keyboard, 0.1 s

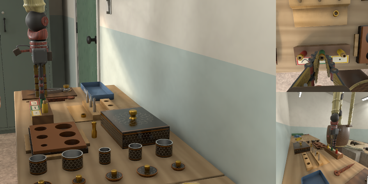R -374 350 1354, 0 100 0, 33 0 -95, 17. Camera 449, 0 25 97, 100 -1 0

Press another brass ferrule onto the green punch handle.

> f3 z16
